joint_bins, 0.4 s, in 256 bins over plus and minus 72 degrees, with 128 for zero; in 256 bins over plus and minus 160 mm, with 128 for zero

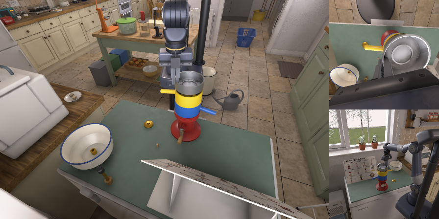R joints -3 22 80 0 79 -1, 489 22 315, -1 0 -100, -7 100 0, 4. Torso joints 580. Base. Camera 991 58 645, -71 -12 -69, -12 99 -5

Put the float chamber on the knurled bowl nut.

128 129 130 128 125 128 0 128 128 128 128
